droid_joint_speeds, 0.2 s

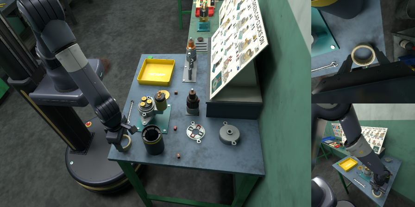R joints 39 49 98 -1 33 -39, 382 -259 25, -1 0 -100, 1 -100 0, 66. Torso joints 529. Base. Camera 705 -663 793, -22 61 -76, 97 17 -14

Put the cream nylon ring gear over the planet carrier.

[0.00, -0.09, 0.02, 0.00, 0.07, 0.00, 0.43, 0.000, 0.000, 0.000, 0.00]
